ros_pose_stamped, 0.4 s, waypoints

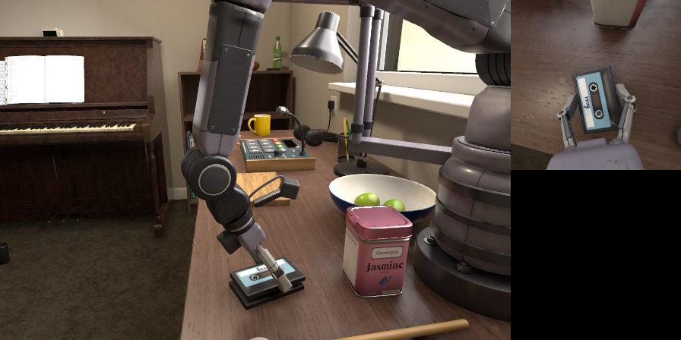R 226 -255 788, -43 18 -88, 39 92 0, 62. Camera 583 4 1091, -74 -60 -30, -63 78 -1
pose: {position: {x: 0.2264, y: -0.2553, z: 0.7877}, orientation: {x: -0.192, y: -0.952, z: -0.045, w: 0.236}}
gripper: {position: 0.0623}

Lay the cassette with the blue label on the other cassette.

pose: {position: {x: 0.2268, y: -0.2556, z: 0.7817}, orientation: {x: -0.190, y: -0.953, z: -0.046, w: 0.232}}
gripper: {position: 0.0492}
